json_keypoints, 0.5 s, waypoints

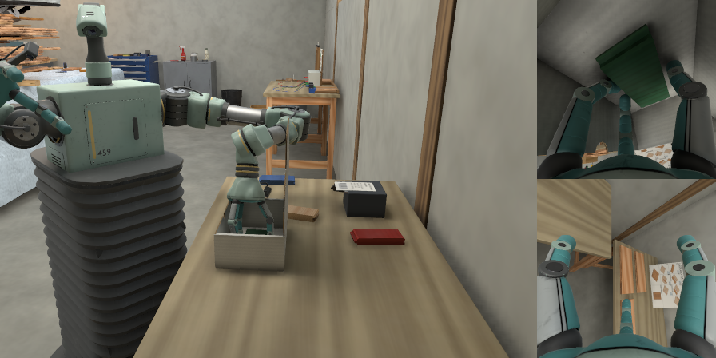R 442 -311 373, 88 14 -46, 32 -89 33, 142, tips 0 -82 147, 71 41 147, -71 41 147. L 450 142 22, 21 -25 -94, 76 65 0, 52, tips 0 70 151, 13 -10 147, -13 -10 147. Base. Camera 1207 -497 503, -69 65 -31, 69 73 1
{"right": {"points": [336.7, -327.9, 428.2, 415.9, -238.8, 346.0, 467.6, -382.8, 399.6], "thumb": [0.0, -81.8, 146.7], "index": [70.7, 40.8, 146.7], "middle": [-70.7, 40.8, 146.7]}, "left": {"points": [424.8, 172.4, 135.7, 477.5, 165.6, 22.2, 422.7, 118.7, 22.5], "thumb": [0.0, 69.6, 150.8], "index": [12.9, -10.0, 147.1], "middle": [-13.1, -9.9, 146.8]}, "base": [0.0, 0.0, 0.000]}

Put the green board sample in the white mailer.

{"right": {"points": [336.6, -327.8, 428.2, 415.9, -238.8, 346.0, 467.5, -382.8, 399.7]}, "left": {"points": [424.9, 172.5, 135.7, 483.4, 170.6, 22.2, 417.2, 113.9, 22.5], "thumb": [0.0, 78.3, 147.4], "index": [20.6, -12.1, 147.0], "middle": [-19.3, -11.7, 146.7]}}
